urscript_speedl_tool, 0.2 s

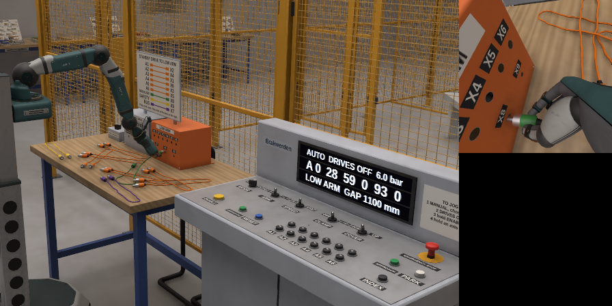R -349 908 3080, 29 57 77, 48 61 -63, 5, tips 15 33 123, 19 61 125, 7 45 63. Base. Camera 1824, 0 28 96, 100 -2 0

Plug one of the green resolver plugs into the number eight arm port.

speedl(in_tool([-0.017, 0.001, -0.016, 0.00, 0.00, 0.00]), a=5)
rq_move(255)
set_thumb([0.001, -0.007, 0.004])
set_index([-0.004, 0.004, 0.005])
set_middle([0.000, 0.000, 0.000])
set_base([0.000, 0.000, 0.00])
